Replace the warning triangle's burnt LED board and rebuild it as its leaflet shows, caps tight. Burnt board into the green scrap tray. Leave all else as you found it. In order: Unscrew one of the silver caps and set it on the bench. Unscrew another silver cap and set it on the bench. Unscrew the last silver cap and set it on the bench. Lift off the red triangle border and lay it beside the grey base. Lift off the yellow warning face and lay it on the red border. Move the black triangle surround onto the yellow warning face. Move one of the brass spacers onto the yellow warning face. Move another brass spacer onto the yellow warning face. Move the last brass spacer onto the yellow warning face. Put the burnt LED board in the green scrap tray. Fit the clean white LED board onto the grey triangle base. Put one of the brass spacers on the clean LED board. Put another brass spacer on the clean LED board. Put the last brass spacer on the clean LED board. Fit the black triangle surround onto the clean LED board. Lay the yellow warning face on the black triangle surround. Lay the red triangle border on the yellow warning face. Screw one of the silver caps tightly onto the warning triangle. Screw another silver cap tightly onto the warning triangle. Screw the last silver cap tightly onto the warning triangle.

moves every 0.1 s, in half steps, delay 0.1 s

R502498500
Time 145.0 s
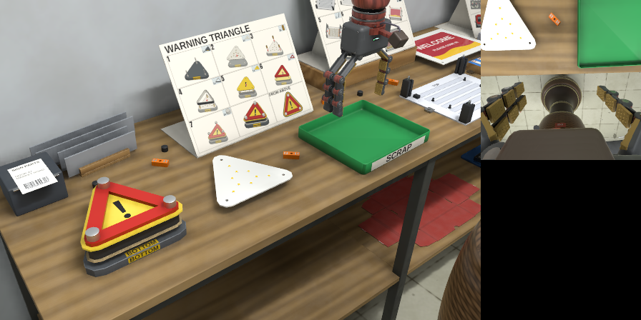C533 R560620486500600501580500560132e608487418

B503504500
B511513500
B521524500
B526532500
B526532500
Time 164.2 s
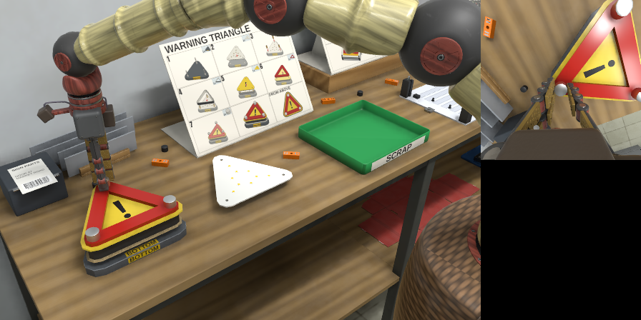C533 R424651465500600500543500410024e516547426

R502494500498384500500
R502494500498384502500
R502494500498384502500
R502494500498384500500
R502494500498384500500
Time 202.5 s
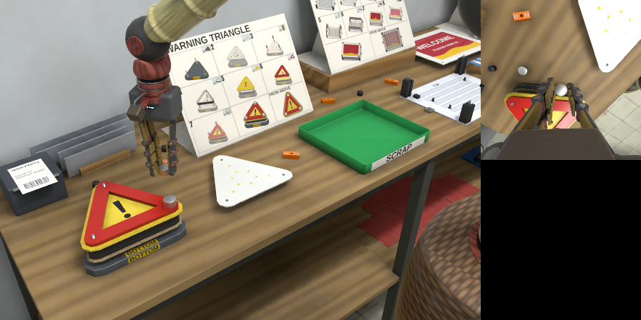C533 R457649469500600500593500464024e535522427

R504594501
R504586497
R504564497
R504538499
R504518499500502502514
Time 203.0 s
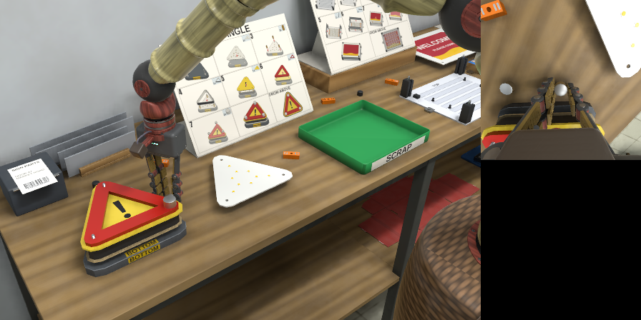C533 R457668469501600500592499461024e530532430

R502506500
hold
hold
hold
hold
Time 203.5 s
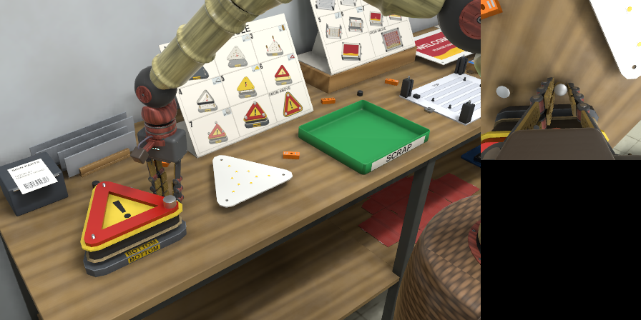C533 R457670469500600500592500460033e529534431

hold
hold
hold
R504482499
R504464499
R502438500
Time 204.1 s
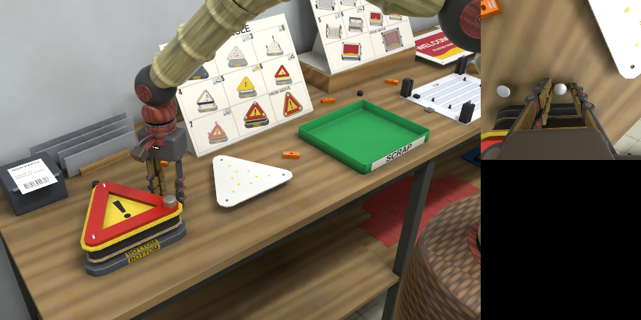C533 R458669469500600500592500460038e529533431

R502418500
R502404498500502500500
R503402493500510500500
R505424481500532500500
R509452468500554498500
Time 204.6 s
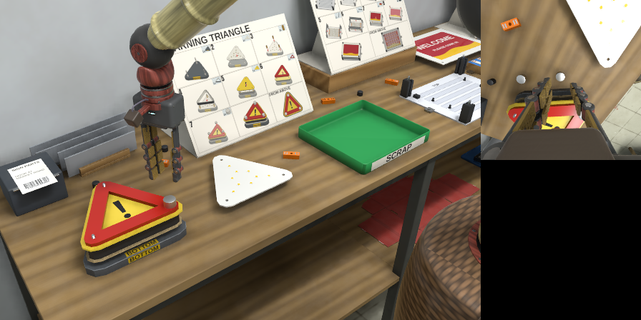C533 R458646468499600500587501451038e537519426

R513478455500576498500
R512490449500592500500
R515494445500598500500
R515492445500598500500
R512492451500588500500
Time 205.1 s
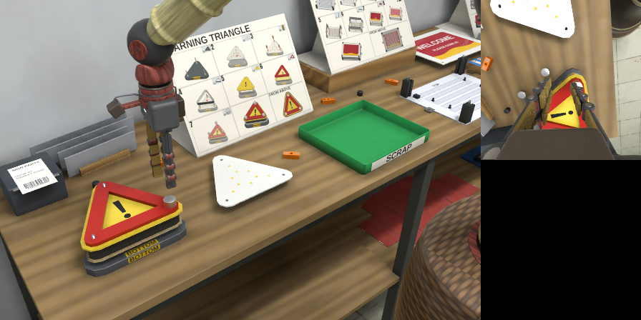C533 R460643455500600501526501403038e540514419

R511496460498574500500
R507496472498554500500
R507496481500534500500
R504494489500516500500
R503494495500506500500
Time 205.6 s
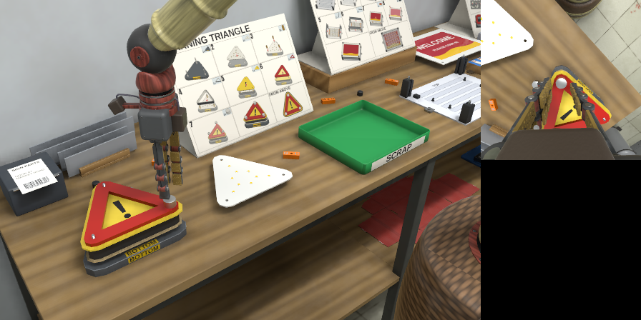C533 R461643448500600500482500402038e541512415

R502496502
hold
hold
hold
R502512500
R502530500
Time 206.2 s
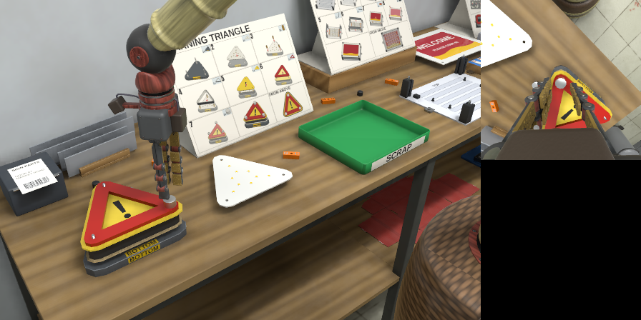C533 R461643448500600500482500402038e540512416

R502540500
R502532502500500500479
R504520499
R504506499
Re489500504
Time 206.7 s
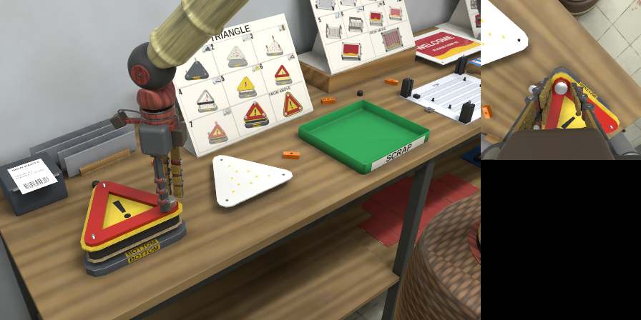C533 R461651448501600500482500402038e537516417

hold
hold
hold
hold
R504496499500454500500
